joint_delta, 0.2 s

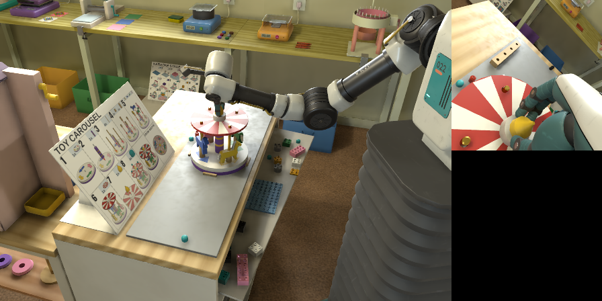R joints 32 19 77 -22 -111 86, 469 -479 1005, 0 0 -100, -25 -97 0, 22, tips 16 25 124, 25 61 126, 7 63 125, -10 43 56, -22 42 51. Torso joints 448. Base. Camera 601 655 1652, -11 -81 -58, -99 13 0

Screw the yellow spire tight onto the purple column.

R500500501500497499506t500496500i500503500m500503500r500500501l500500500 B500500500
